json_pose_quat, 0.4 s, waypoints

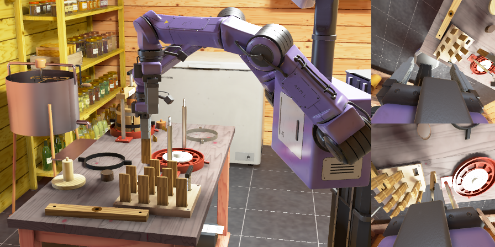R 517 -353 176, 0 0 -100, -29 -96 0, 10. L 520 -33 364, 0 0 -100, 0 -100 0, 94. Base. Camera 623 1319 712, -14 -95 -28, -99 14 0
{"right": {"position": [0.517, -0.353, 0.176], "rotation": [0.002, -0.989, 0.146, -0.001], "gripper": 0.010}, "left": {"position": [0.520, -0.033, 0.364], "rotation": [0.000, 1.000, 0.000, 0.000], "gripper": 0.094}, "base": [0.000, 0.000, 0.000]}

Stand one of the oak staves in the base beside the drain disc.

{"right": {"position": [0.437, -0.520, 0.198], "rotation": [0.000, -0.995, 0.105, -0.001], "gripper": 0.000}, "left": {"position": [0.521, -0.033, 0.364]}}
